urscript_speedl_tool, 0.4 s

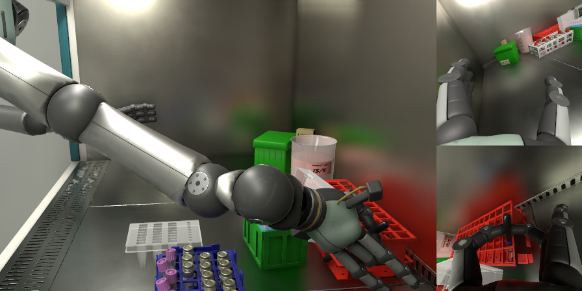R 247 297 583, 81 44 38, 8 56 -82, 5, tips 0 -14 128, 23 84 143, 0 8 128, -23 78 145. L -208 244 1114, 99 7 -13, -15 44 -89, 126, tips 0 76 145, 23 -74 147, 0 -74 147, -23 -74 147. Camera 374, 0 25 97, 100 0 0

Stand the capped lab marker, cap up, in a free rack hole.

speedl(in_tool([0.021, -0.005, -0.007, 0.00, 0.07, -0.09]), a=5) # right
rq_move(255) # right
set_thumb([0.000, 0.000, 0.000]) # right
set_index([0.000, 0.000, 0.000]) # right
set_middle([0.000, 0.000, 0.000]) # right
set_ring([0.000, 0.000, 0.000]) # right
speedl(in_tool([0.001, 0.000, -0.001, 0.00, 0.00, 0.00]), a=5) # left
rq_move(0) # left
set_thumb([0.000, 0.000, 0.000]) # left
set_index([0.000, 0.000, 0.000]) # left
set_middle([0.000, 0.000, 0.000]) # left
set_ring([0.000, 0.000, 0.000]) # left
